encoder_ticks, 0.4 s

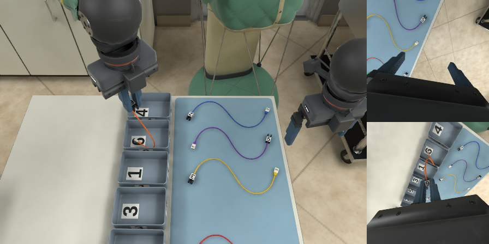R joints -27 117 36 102 114 -91 0, 688 -523 249, 0 -1 -100, -46 89 0, 11. L joints 95 12 -79 85 -86 102 -106, 784 -145 162, 0 0 -100, 0 100 0, 110. Torso joints 467. Camera 1078 -488 726, -56 10 -82, 19 98 -1
1746,3382,2461,3212,3349,1013,2043,11,3132,2183,1146,3016,1067,3208,842,110,467

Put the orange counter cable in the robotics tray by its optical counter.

1729,3351,2461,3243,3316,1030,2006,0,3132,2183,1146,3016,1067,3208,842,110,467
